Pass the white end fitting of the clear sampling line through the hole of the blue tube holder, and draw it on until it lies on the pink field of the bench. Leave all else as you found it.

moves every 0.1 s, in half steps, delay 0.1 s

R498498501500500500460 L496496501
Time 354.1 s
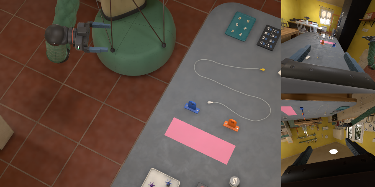C564 R445902507600507494505508600110e365999560 L623900549450507414413500550110e636951709

R504500499499500503460
R513504493500502506460
R531512485500504513460
R551518478498506520460
R570524469497508527462
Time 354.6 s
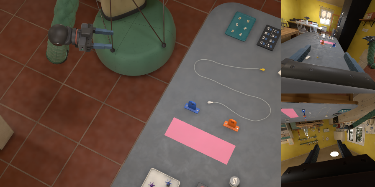C564 R451904504598516492506509599039e363999555 L623900549450507414413500550110e636951709

R582530462496510531500e501456436
R588532461498512530500e515458433
R590532460497510527500e529464439
R590532460497508522500 L499496503
R592532459497508520500
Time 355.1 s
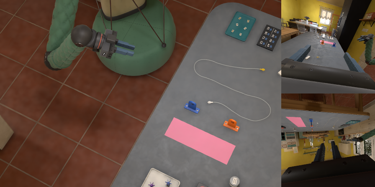C564 R474913494591538484511514598022e367997540 L623900549450507414414500550110e636950709

R592534459497510520500
R590532462497510520500e561476451
R589532462497510522500e568476453
R590532460497510522500
R590532460495510523500
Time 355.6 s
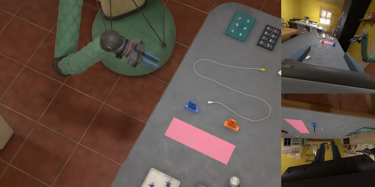C564 R498922483580555476516518597022e381990528 L623900549450507414414500550110e636950709

R590532460495510523500
R589532462494512525500e578466458
R592534461495514527500e587464459
R589534462493514528500e586460461
R590534460492514531500e589454462
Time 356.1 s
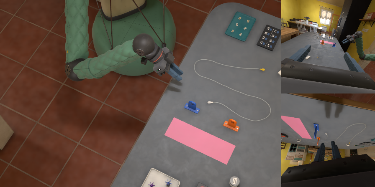C564 R522932473563570466521527594022e400980517 L623900549450507414414500550110e636950709

R587534463492516532500e584444462
R585532464492516532500e564414446
R577530466499514532500e549388434
R563526469511510530500e549384440
R553522475521508529500e565398456
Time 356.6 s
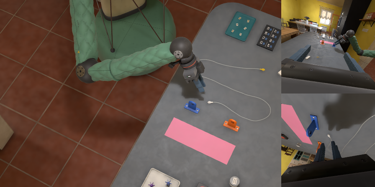C564 R543941463536584459523535591022e415958503 L623900549450507414413500550110e636950709

R544520480527508529500e570410469
R539518484529508528500e575420478
R530514487526508527500e567418480
R523514492523506522500e557430486
R514510493514504514500e540448492
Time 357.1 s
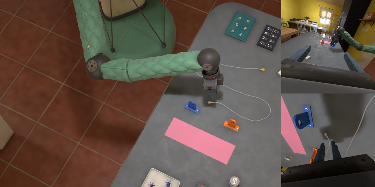C564 R552947459512597478523519596022e430937497 L623900549450507414414500550110e636950709

R509506497507502508500e527468497
R504502499e513474495
R500500500502500499500e508486497
R499496498 L496496501
hold
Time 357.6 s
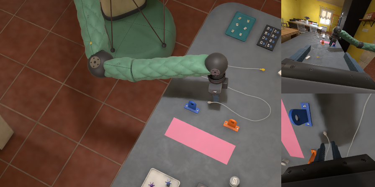C564 R554948458508598482523516596022e431931496 L623900549450507414413500550110e636950709

hold
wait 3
R494494502
hold
hold
R497496503
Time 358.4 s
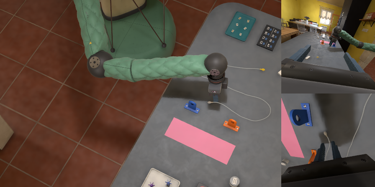C564 R553948458509598482523516596022e431931496 L623900549450507414414500550110e636950709

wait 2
R500502500503500503500
R500506500506500506500
R502516499513498512500e535480503
R503522497519498517500e540462501
R503526497522498520500e549452502
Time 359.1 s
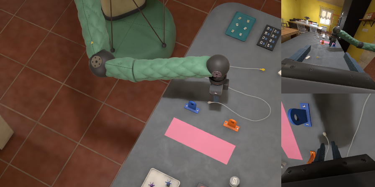C564 R554951458502599488521511597022e435927495 L623900549450507414413500550110e636950709

R503524497522496520500e553454505
R501520497516498516500e542464506 L497496503
R499516498509500507500e534482505
R498512501503500503500e518488504
R496510501e511488502
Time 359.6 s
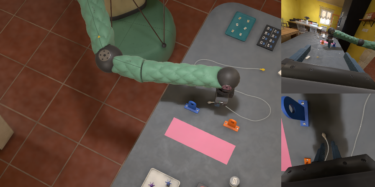C564 R555957457490599502519500598022e441919495 L623900549450507414414500550110e636950709

R498504501
R498502501
hold
R498502501500500500496
hold
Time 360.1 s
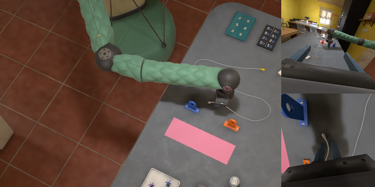C564 R555958457489599502519500598021e441917495 L623900549450507414414500550110e636950709

R498502501499500498496
R499502503499500498496
hold
R498502501500500500496
hold
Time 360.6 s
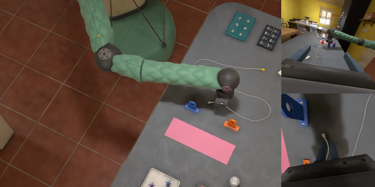C564 R555958457490599502519500598010e441918495 L623900549450507414414500550110e636950709

R498502501500500500497
hold
R499502503500500500497
R499502503
hold
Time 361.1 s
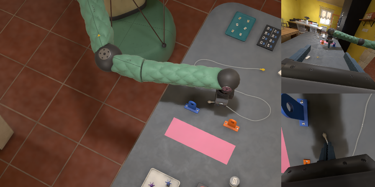C564 R555958457490599502519500598002e441918495 L623900549450507414414500550110e636950709

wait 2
R497494503499494498506
R495486504497488497500
R492480503492480490500
R491478503486474484500
R489482504481472481500
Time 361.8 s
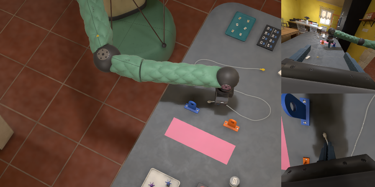C564 R555956457494600497509503600002e435917494 L623900549450507414414500550110e636950709

R491484505479472482500
R491484503478472480500
R491486503476472481500
R487486505475472483500
R487486505476472485500
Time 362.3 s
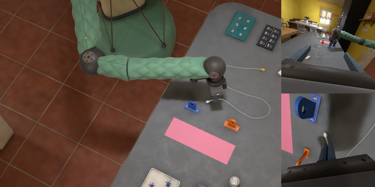C564 R553952458513597479486523596002e420918491 L623900549450507414414500550110e636950709

R485486505474474486500
R485488505474474486500
R483488506472474487500
R481490507470476487500
R482490509469476490500
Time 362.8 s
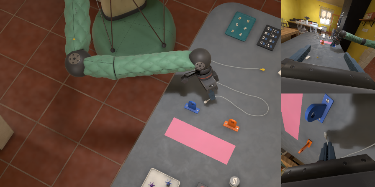C564 R549950459531587461469548582002e405919491 L623900549450507414414500550110e636950709

R481490507469476490500
R479490507469478492500
R475492509468478494500
R472490510473476503500
R467488509479474514500
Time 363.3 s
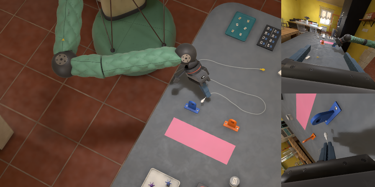C564 R544948461546571447458570558002e392920491 L623900549450507414414500550110e636950709

R466490512482472521500
R466492512482472521500
R472494510485478518500
R479494507489484512500
R489496506494490506500
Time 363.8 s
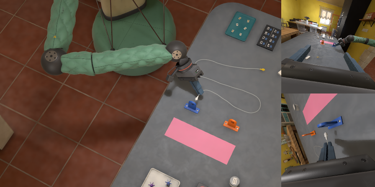C564 R537946464546570446437569536002e385914491 L623900549450507414414500550110e636950709

hold
R496498499501498502500
hold
R496496501500500500500
hold
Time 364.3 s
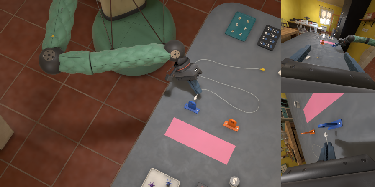C564 R536947464546571447434567532002e384913491 L623900549450507414414500550110e636950709

hold
hold
R496498495
R493498487
R490498482
R487496481
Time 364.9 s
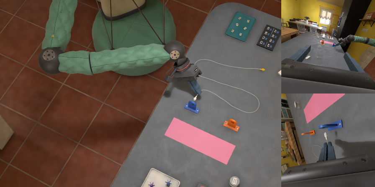C564 R535947462546571447434568532002e383913492 L623900549450507414414500550110e636950709

R487496481
R488496483
R488498483
R488498483
R488498483502498499500
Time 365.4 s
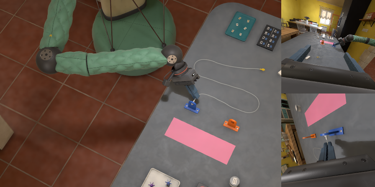C564 R533947457546571447434568532002e380913492 L623900549450507414414500550110e636950709

R488498485503498497500
R489500487505496496500
R490500491505496496500
hold
R497498499
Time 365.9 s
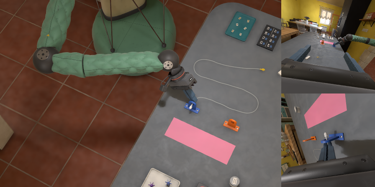C564 R530947454549571450434568533002e378913493 L623900549450507414414500550110e636950709

hold
hold
hold
hold
R499496503502500499511
hold
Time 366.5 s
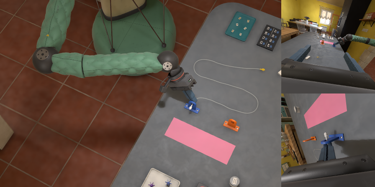C564 R530947454549571450435568533002e377914493 L623900549450507414414500550110e636951709

hold
hold
R494496502
R491490505498500501500
R484482508499502503517
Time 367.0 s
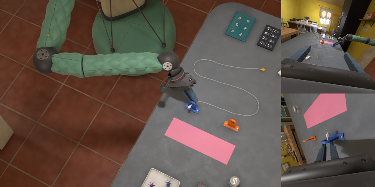C564 R530947454549572451435568534013e377913493 L623900549450507414414500550110e636951709

R474470511499504503500
R469468502498506505500
R465474480498506505500
R472486469499506504500
R484498472499504503500
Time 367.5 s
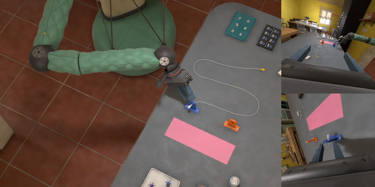C564 R524941453545573448434566535030e373910493 L623900549450507414414500550110e636951709

R495502485499502503500
R498500494
R497496499
hold
hold
hold
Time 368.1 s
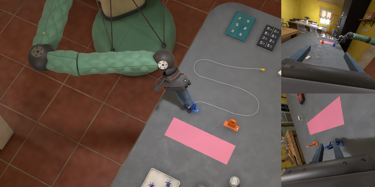C564 R523942450543573447433565536030e374909493 L623900549450507414414500550110e636951709

hold
hold
R501498502
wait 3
R496500499503504497500
R496504499504508494500
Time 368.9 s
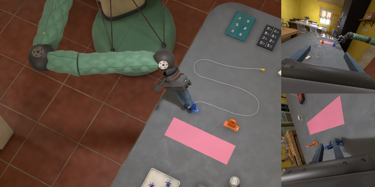C564 R523942450543573447434565537030e374910493 L623900549450507414414500550110e636951709

R497510499507514489500
R501512496509516488500
R502514493507510491500e512510498
R506514492503504497500e514506497
R506514492
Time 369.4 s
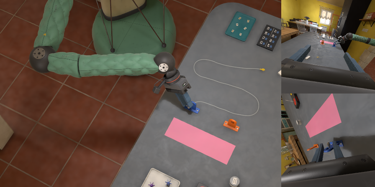C564 R524946448543573447442567546030e375913493 L623900549450507414414500550110e636951709

R506510494
hold
hold
R496496501500500500496
hold
hold
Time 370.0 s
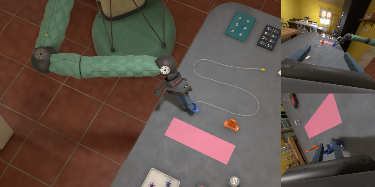C564 R525948447543573447442567546030e376913493 L623900549450507414414500550110e636951709

hold
R498498501499500498496
hold
R498498501500500500496
R498496501
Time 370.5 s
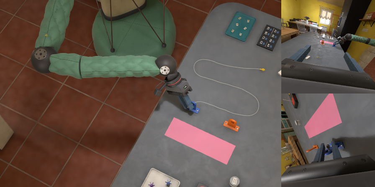C564 R525948447543573447442567546018e376914493 L623900549450507414414500550110e636951709

R498496501500500500496
hold
R498496501500500500496
hold
R498498501500500500497
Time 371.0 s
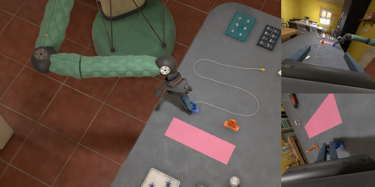C564 R525947447543573447442567546010e376913493 L623900549450507414414500550110e636951709

R496498501
hold
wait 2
R494498496
R490498484
R482498468
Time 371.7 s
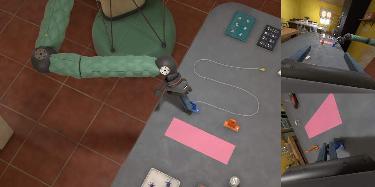C564 R524948446543573447442567546009e375913493 L623900549450507414414500550110e636951709

R478498457
R479500459501494510500
R482502466503488520500
R486502471504482528500
R486504473504482530500
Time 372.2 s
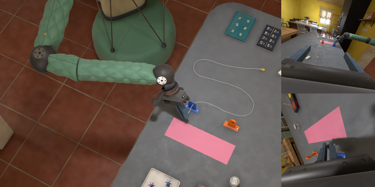C564 R520949436538579452431559543009e376910493 L623900549450507414413500550110e636951709

R488506472505482532500
R488504472506480534500
R487504470506480534500
R486506467506480534500
R489508468506480534500
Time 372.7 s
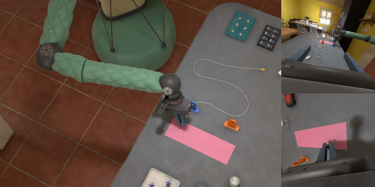C564 R517951428520590461411533531009e386903490 L623900549450507414414500550110e636951709

R489508470506482534500
R489508474506482534500
R488510477505482532500
R489508481503484527500
R491510486503488520500
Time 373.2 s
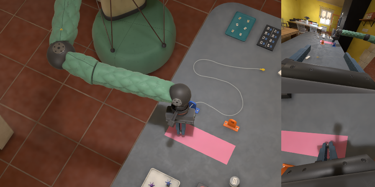C564 R515954421500594467401506516009e398898489 L623900549450507414414500550110e636950709

R492512490502494512500
R495512493
R497508497
hold
hold
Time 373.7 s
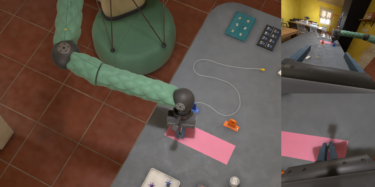C564 R514957419496595468401500514009e401898489 L623900549450507414413500550110e636950709

hold
R496498501500500500523
hold
hold
hold
R498490501
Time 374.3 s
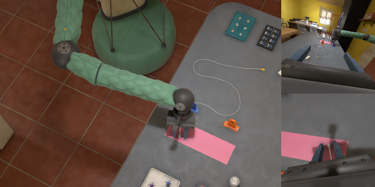C564 R514957419496595468401500514032e400898489 L623900549450507414414500550110e636950709

R498482501
R497464503495498493500
R496448506487496481500
R491432510480496473538
R489426517479496469500
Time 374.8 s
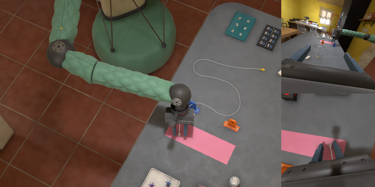C564 R513948420506592461401511511040e392896490 L623900549450507414414500550110e636950709

R486424522479494469500
R485426524480494473500
R485438524484496478500
R490458519490496482500
R495478510494498489500
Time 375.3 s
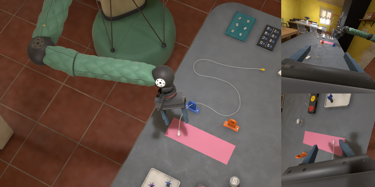C564 R511932426527581448406534504070e375894492 L623900549450507414413500550110e636951709

R495490504
R499496503
L499496503
hold
R496496501
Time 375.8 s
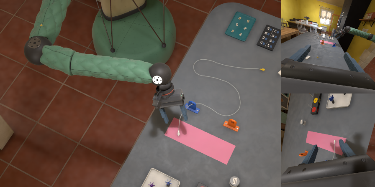C564 R511931426528580447406535503070e374895493 L623900549450507414414500550110e636951709

hold
hold
hold
hold
hold
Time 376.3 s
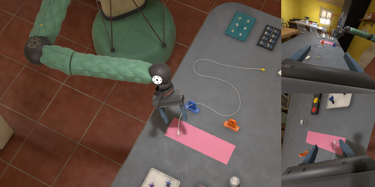C564 R510931426528580447406535503070e374894493 L623900549450507414414500550110e636951709

hold
hold
hold
hold
hold
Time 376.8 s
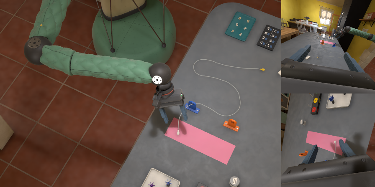C564 R510931426528580447406535503070e374894493 L623900549450507414413500550110e636951709

hold
hold
hold
hold
